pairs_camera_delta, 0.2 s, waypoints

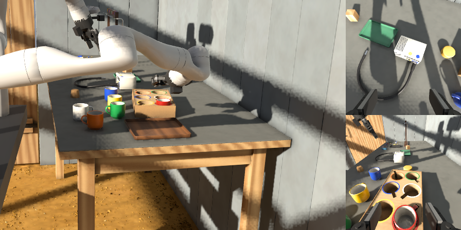R -23 -115 1728, -32 14 94, 95 -1 33, 72. L -340 -299 2078, 31 80 52, 62 25 -74, 82. Camera 502, 5 -96 -28

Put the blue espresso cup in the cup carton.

R: position x=+5 y=-6 z=-21 rotation rx=-1.9 ry=+3.2 rz=+1.3 | L: position x=+9 y=+13 z=-16 rotation rx=-0.7 ry=-3.6 rz=-0.3
